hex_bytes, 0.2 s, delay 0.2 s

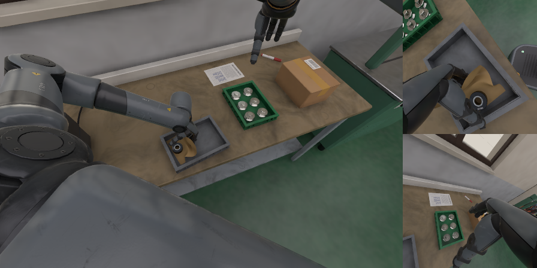R 159 279 445, 0 100 0, 41 0 91, 96, tips 17 -13 122, 29 106 123, 6 107 125, -18 107 121. L -86 664 355, -51 82 -27, -71 -58 -39, 90, tips 17 6 124, 28 -100 125, 6 -100 125, -17 -100 121. Camera 1545, 0 86 51, 100 0 0

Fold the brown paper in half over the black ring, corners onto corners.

8008008008008008000008008008008008008008008008008008008007FF7EE7D6800800800116800800800800800800800800800800800800
